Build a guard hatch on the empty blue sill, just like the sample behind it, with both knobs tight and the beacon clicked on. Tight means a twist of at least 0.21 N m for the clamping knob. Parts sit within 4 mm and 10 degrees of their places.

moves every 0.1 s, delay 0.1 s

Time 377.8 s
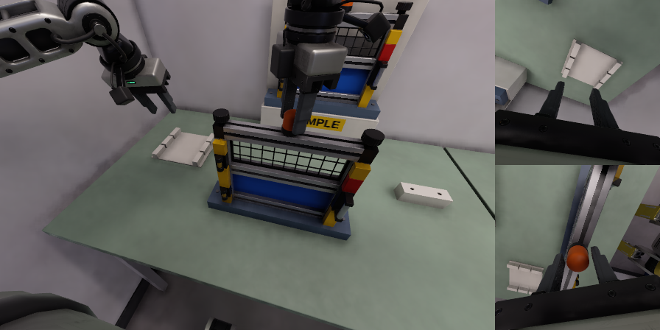C545 R519548323499600500526500403043e577499280 L446562359510591539401507509042e387523290 E515545

R510478499501502500500
R527480498503504500500
R544487497505506499500
R554494496506508498500
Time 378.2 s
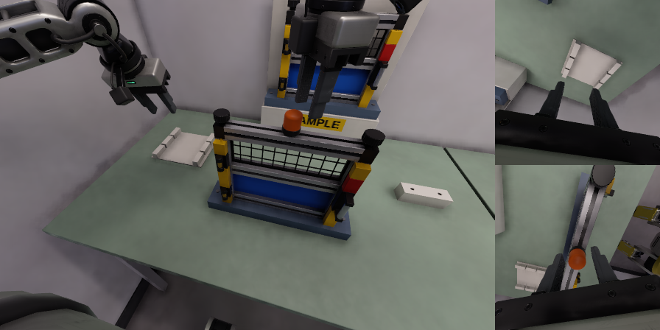C545 R529539322500600504521504402043e585495274 L446562359510591539401507509042e387524290 E515545

R558499495506509498500
R559501495507510499500
R559503496507510499500
R559507496507509499500
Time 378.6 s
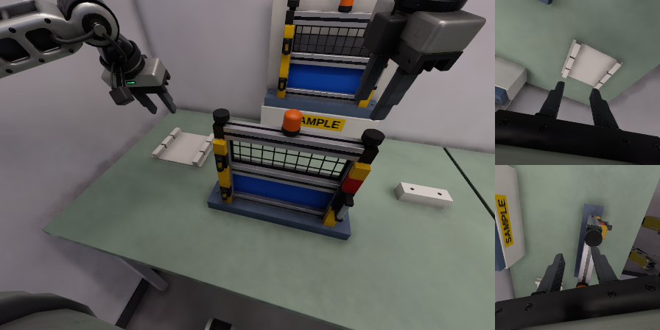C545 R552539320502599513508513401043e599496265 L446562359510591539401507509042e387524290 E515545

R557512496508509499500
R556517496508509499500
R555521496507509500500
R553525496507509500500e524521465
